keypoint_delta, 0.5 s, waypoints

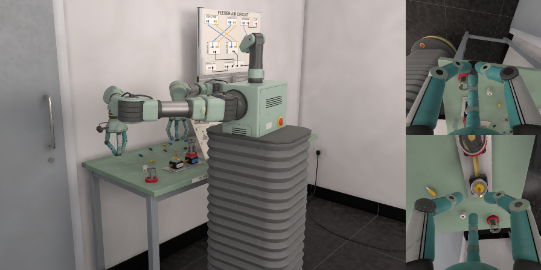R -132 466 1913, -3 100 0, 13 1 -99, 40, tips 0 -28 147, 24 14 147, -24 14 147. L -367 458 1608, 0 100 0, -99 0 10, 7, tips 0 11 146, 10 -6 145, -10 -6 145. Base. Camera 632, 0 23 97, 100 0 0

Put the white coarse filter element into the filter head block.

R346597437478499500513501501i500500500m500500500 L500500500483500502518500499t500477486i468518471m532516472 B500500500
